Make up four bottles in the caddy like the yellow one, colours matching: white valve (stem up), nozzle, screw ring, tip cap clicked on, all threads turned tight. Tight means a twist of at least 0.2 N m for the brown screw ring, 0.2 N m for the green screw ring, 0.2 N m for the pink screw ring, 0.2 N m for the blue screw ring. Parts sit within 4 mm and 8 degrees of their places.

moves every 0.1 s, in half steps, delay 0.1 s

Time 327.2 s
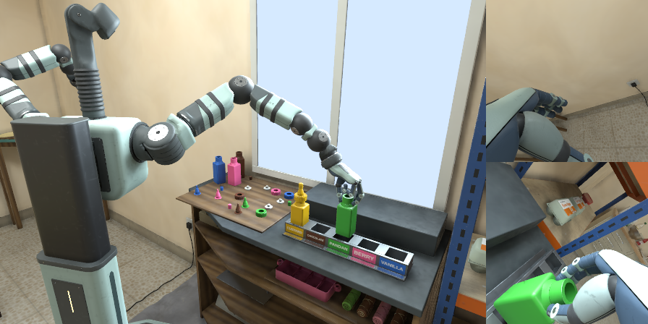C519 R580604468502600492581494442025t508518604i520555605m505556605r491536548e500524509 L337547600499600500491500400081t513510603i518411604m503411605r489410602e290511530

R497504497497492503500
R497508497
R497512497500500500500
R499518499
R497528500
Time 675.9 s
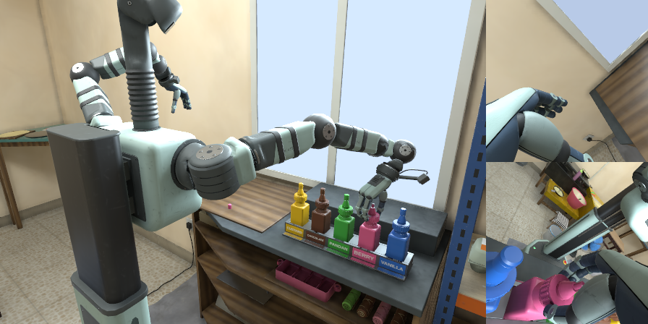C519 R593611454500600499404500473035t512515604i520563605m505562605r492536547e549546448 L439547571500600500451500413081t513510603i518411604m503411605r489410602e368511527

R497498500500532500500
hold
hold
R497498500500500500500t503518496i499490498m501493498
R497498500500502500500t501507499i499496499m500497499
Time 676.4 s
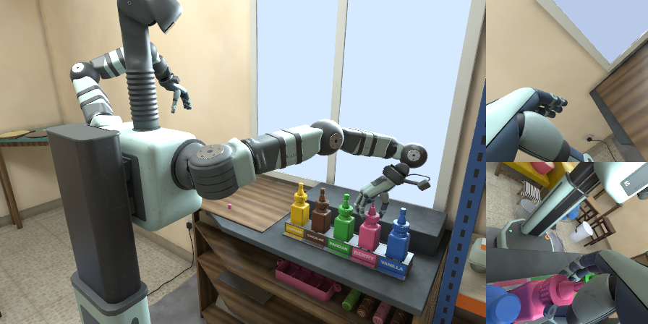C519 R593611454500600499400500503035t512515604i520563605m505562605r492536547e552548443 L439547571500600500451500413081t513510603i518411604m503411605r489410602e368511527

Rt500499500i500501500m499500500
R496498498500498500500m499500500
R497498497500474500500i500501500m500501500
R497496497500444500500t500500499i500501500m500501500
R497496497501414499500t500498500i500502500m500503500
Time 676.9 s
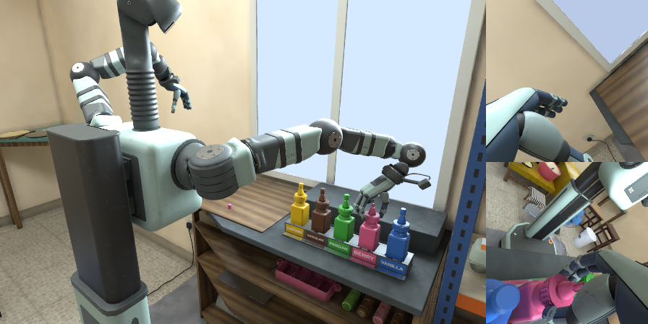C519 R593611454500600499401500484039t512513604i520565605m504564605r492536547e550547446 L439547571500600500451500413081t513510603i518411604m503411605r489410602e368511527

R496498498501394499500t500494500i500505500m500507500r500499502
R497498497500386500500i500506500m501507500r500499504
R499496496500386500500t501497500i500504500m501504500r500499504
R499496496500386500500r500499505
R499498496500386500500r500499504
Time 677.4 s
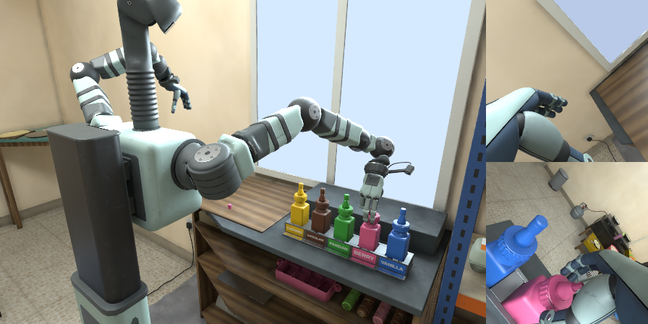C519 R593610454500600499464499407050t512508604i520570605m505571605r492534552e537532459 L439547571500600500451500413081t513510603i518411604m503411605r489410602e368511527

R502498496501386499500r500500503
R502498496501384499500r500500502
R502500496500384500500e433456521
R501500499500386500500
R503500500501386499500
